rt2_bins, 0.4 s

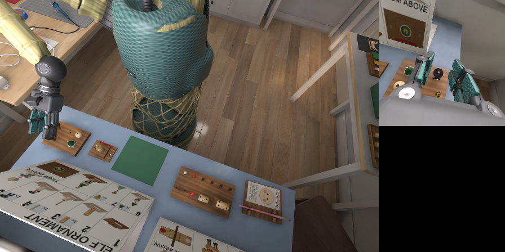R 625 15 90, 72 28 -64, 36 -93 0, 44. Base. Camera 521 574 734, -39 -24 -89, -65 76 8

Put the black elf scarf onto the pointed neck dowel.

0 133 131 112 128 128 128 155 128 128 128
